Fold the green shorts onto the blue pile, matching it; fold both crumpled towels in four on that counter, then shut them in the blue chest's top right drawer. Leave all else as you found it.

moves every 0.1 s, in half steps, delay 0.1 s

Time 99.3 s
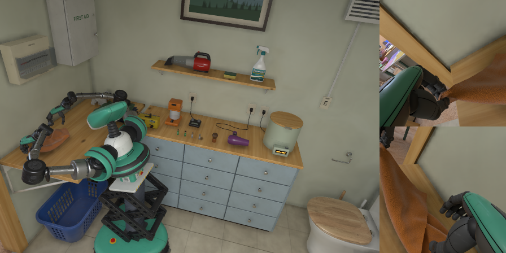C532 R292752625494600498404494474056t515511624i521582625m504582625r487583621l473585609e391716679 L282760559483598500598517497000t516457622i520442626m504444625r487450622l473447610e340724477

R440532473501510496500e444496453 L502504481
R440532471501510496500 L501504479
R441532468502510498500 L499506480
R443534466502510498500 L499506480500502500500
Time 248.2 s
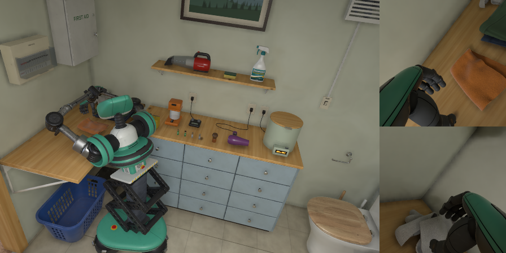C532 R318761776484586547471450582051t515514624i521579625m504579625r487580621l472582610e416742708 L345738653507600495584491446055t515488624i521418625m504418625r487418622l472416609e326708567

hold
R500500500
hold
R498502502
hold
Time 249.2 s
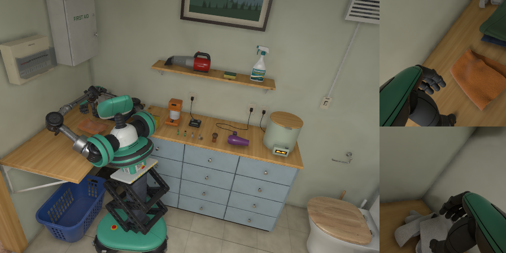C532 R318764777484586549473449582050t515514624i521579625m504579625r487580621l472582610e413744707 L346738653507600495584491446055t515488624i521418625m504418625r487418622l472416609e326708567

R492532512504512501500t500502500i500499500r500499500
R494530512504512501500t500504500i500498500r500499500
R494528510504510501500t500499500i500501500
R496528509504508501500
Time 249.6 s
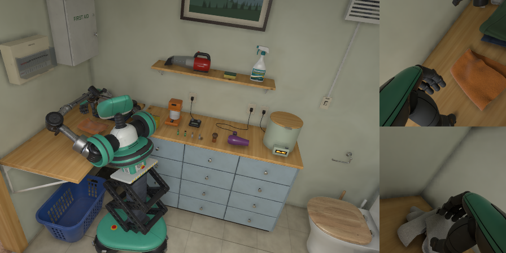C532 R316771780488584553481446582045t515518625i521577625m504578625r487579621l472581610e407747704 L346738653507600495584491446055t515488624i521418625m504418625r487418622l472416609e326708567

R498530509504506501500i500501500r500499500
R498530509504504501500i500499500
R498526509502504502500i500499500
R497520507502506502500
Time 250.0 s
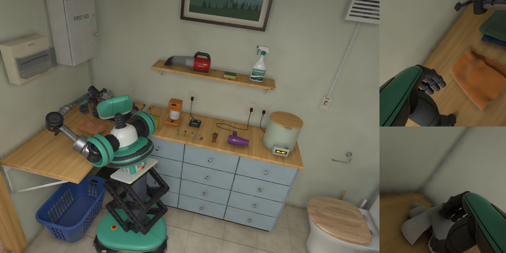C532 R315777782489583555484444581047t515516625i521578625m504578625r487578622l472581610e404749701 L346738653507600495584491446055t515488624i521418625m504418625r487418622l472416609e326708567

R499512506t500503500i500497500m500497500r500497500l500499500
R501506504502502500500t500504500i500498500m500499500r500494500l500493500
R501502506t500511498i500495499m500497499r500494500
Rt500503500i500496500m500495500r500497500l500499500
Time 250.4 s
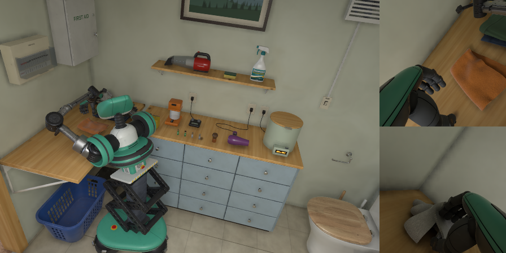C532 R315780783490582556486443581041t515519624i521575625m504576625r487574622l472576610e401750699 L345738653507600495584491446055t515488624i521418625m504418625r487418622l472416609e326708567

R501498504t500502500i500498500m500498500r500496500l500496500
R501498504t501510498i500494499m500496499r500496500l500495500
Rt502522494i500488497m500494498r500496500l500494499
R500498502t502523493i500487497m500493498r500497500
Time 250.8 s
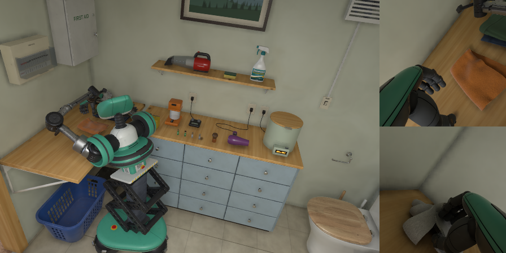C532 R315780784491582557486443581020t516533622i521566624m504570624r487568622l472570609e401750699 L346738653507600495584491446055t515488624i521418625m504418625r487418622l472416609e326708567

Ri500491498m500494499r500497500l500497500
R500498502t500508498i500494499m500495500r500496500l500496500
R500498502t500506499i499494499m500495500r500495500l500495500
R500498502t500506498i499493499m500496500r500496500l500496500
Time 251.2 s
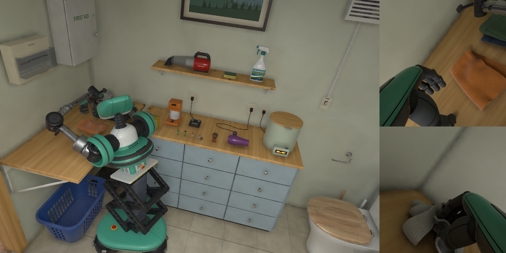C532 R315780785491582557486443581002t517545619i521560623m504563623r487565622l472566609e400750698 L346738653507600495584491446055t515488624i521418625m504418625r487418622l472416609e326708567

Rt501508497i500492498m500496499r500496500l500496500
Rt501509497i500491498m500496500r500496500l500496500
hold
R500498500t501510496i499490497m501497500r500497500l500497500
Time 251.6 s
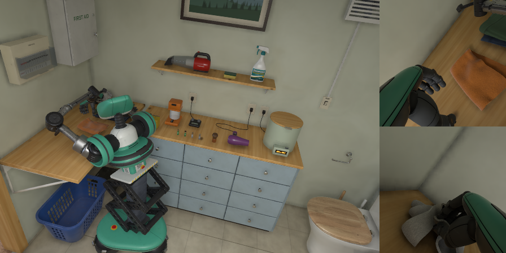C532 R315780785491582557486443581000t517546620i521559624m504558624r487558622l472560609e400750698 L346738653507600495584491446055t515488624i521418625m504418625r487418622l472416609e326708567

Rt501511495i499489496m501497499r500497500l500497500
Rm500497499
R500500500i500488496m500497499
Rt501512495r500499500
Rm500497499l500499500
Rm500496499r500499500
Rt501513495i499488496r500499500l500499500
Rr500499500l500499500
Rt501513494i499487495m500496498r500499500l500499500
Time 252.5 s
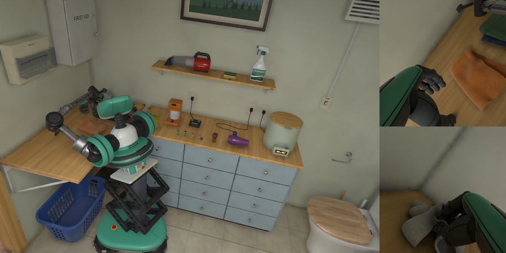C532 R315780785491582557486443581000t516546621i520559625m504556624r487553622l472555609e400750698 L346738653507600495584491446055t515488624i521418625m504418625r487418622l472416609e326708567

Rt501514493i499486495m500495498r500498500l500498500
hold
R500498500
R502496500m501495498
Ri500486495
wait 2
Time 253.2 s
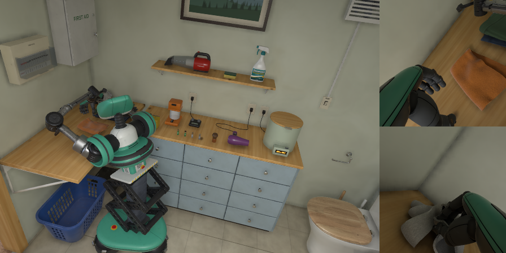C532 R316779785491582557486443581000t517546621i521558625m504556624r488553622l472555609e400750698 L346738653507600495584491446055t515488624i521418625m504418625r487418622l472416609e326708567

hold
R497480497500498500500e502486502
R494458493500496500500t501515493i499486495
R495448489500494500500m500495498
R495452487500494500500r500499500l500499500
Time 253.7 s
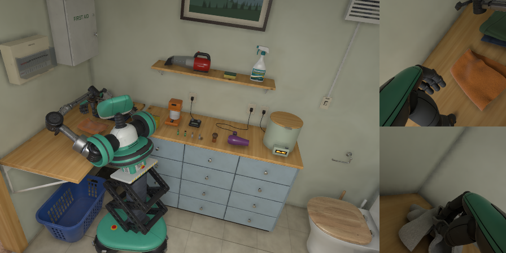C532 R314774784489582556485443580000t517546621i521558625m504556624r488553622l472555609e402746700 L345738653507600495584491446055t515488624i521418625m504418625r487418622l472416609e326708567

R493450487500494500500m500494498
R491450486500494500500
R492450481500492502500t501516493i499486495
R490450476502490502500
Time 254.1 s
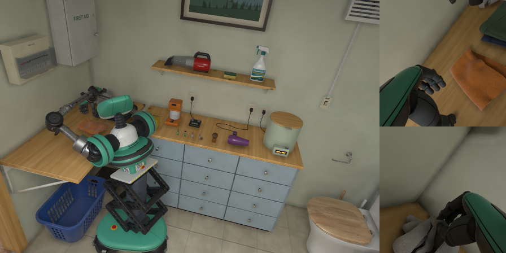C532 R313763781487582556481442580000t516545621i521558625m504555625r488552622l472554609e404743701 L345739653507600495584491446055t515488624i521418625m504418625r487418622l472416609e326708567

R488448476502488502500r500499500
R487448472502488500500i499485494l500499500
R487448468502488500500t501517492e512476506
R486446466502490502500e511474504
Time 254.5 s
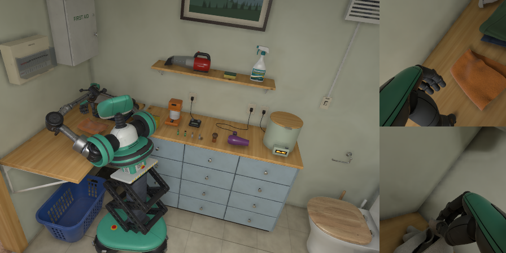C532 R309751774481581556473441576000t516546622i520558626m504555625r488551622l472553609e407739703 L345738653507600495584491446055t515488624i521418625m504418625r487418622l472416609e326708567

R486448464502490502500
R485452460502488502500
R487450460502488502500
R489452460502490502500
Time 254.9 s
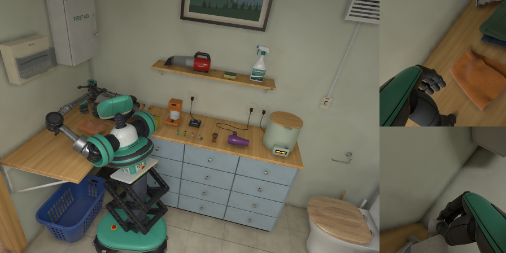C532 R306740766475579556468439572000t516546622i520558626m504555625r488551622l472553609e409735704 L345738653507600495584491446055t515488624i521418625m504418625r487418622l472416609e326708567

R489452460502488502500
R488454458502486502500
R488456456502488502500
R489456451504488501500
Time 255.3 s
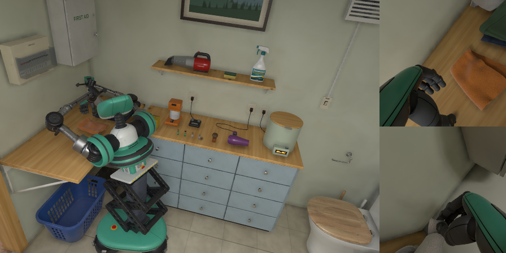C532 R303730757469578555462437568000t516546621i520558626m504555625r488551622l472553609e410732704 L346739653507600495584491446055t515488624i521418625m504418625r487418622l472416609e326708567

R488458447504486501500e508482500
R488458447503486503500
R487458445503488503500
R487460443502488502500
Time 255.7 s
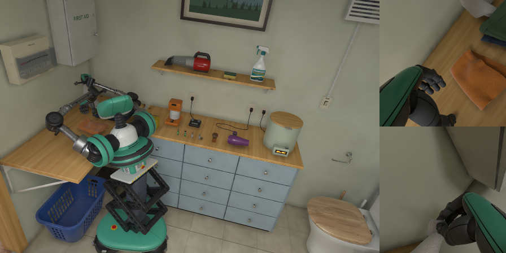C532 R300721745463576554457434562000t516546621i520558626m504555625r488551622l472553609e410729704 L346738653507600495584491446055t515488624i521418625m504418625r487418622l472416609e326708567

R486462440502486502500
R487464443502488502500
R494478464502492502500
hold
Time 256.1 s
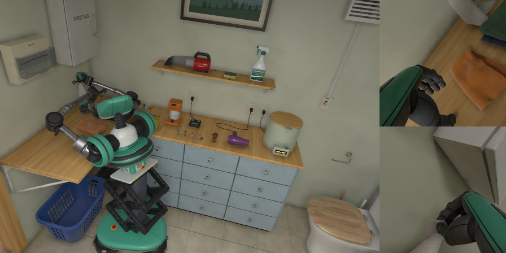C532 R297714734458574552453433558000t516546621i520558626m504555625r488551622l472553609e409726703 L345738653507600495584491446055t515488624i521418625m504418625r487418622l472416609e326708567

hold
hold
R500498500
hold
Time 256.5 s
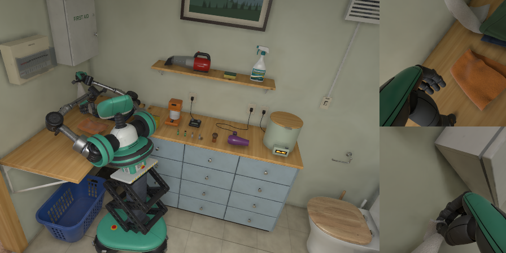C532 R297714734457574552453433557000t516546621i520558626m504555625r488551622l472553609e410727703 L345739653507600495584491446055t515488624i521418625m504418625r487418622l472416609e326708567

hold
hold
hold
hold
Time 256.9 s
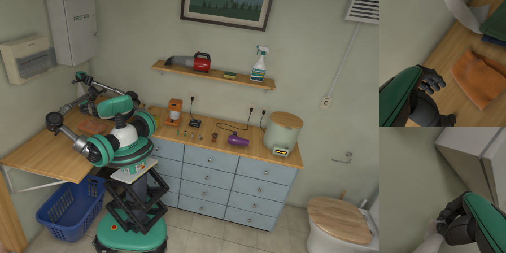C532 R297714734457574552453433557000t516546621i520558626m504555625r488551622l472553609e409727703 L346738653507600495584491446055t515488624i521418625m504418625r487418622l472416609e326708567

hold
hold
hold
hold
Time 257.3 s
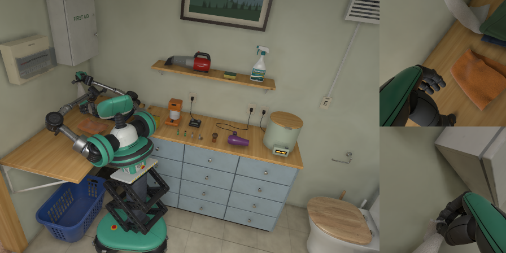C532 R297714734457574552453433557000t516546621i520558626m504555625r488551622l472553609e409727703 L346738653507600495584491446055t515488624i521418625m504418625r487418622l472416609e326708567

hold
hold
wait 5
R497486480502496502500 L488498482503504505500
R495472460505492503500e501482496 L474496465506506509500
